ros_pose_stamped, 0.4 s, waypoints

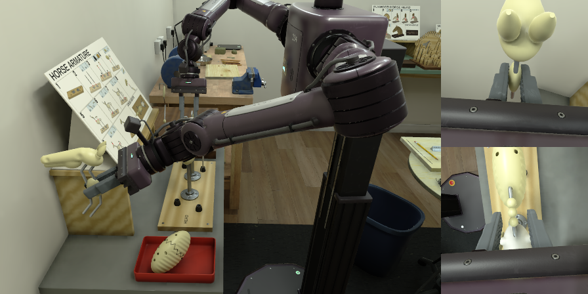R 427 -98 254, 3 37 -93, 100 -10 0, 32. L 612 352 294, 89 17 -42, 19 -98 0, 14. Base. Camera 390 921 705, -6 -87 -49, -100 6 2
right_pose: {position: {x: 0.4267, y: -0.0981, z: 0.2538}, orientation: {x: -0.727, y: -0.660, z: -0.141, w: 0.128}}
right_gripper: {position: 0.0325}
left_pose: {position: {x: 0.6116, y: 0.3520, z: 0.2935}, orientation: {x: -0.837, y: -0.080, z: -0.538, w: 0.052}}
left_gripper: {position: 0.0140}
base: {forward: 0.0000, left: 0.0000, turn_left: 0.000}

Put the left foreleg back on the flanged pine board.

right_pose: {position: {x: 0.4517, y: -0.2267, z: 0.2816}, orientation: {x: -0.860, y: -0.480, z: -0.146, w: 0.094}}
left_pose: {position: {x: 0.6113, y: 0.3507, z: 0.2943}, orientation: {x: -0.837, y: -0.080, z: -0.538, w: 0.052}}
left_gripper: {position: 0.0001}
base: {forward: 0.0001, left: 0.0000, turn_left: 0.000}
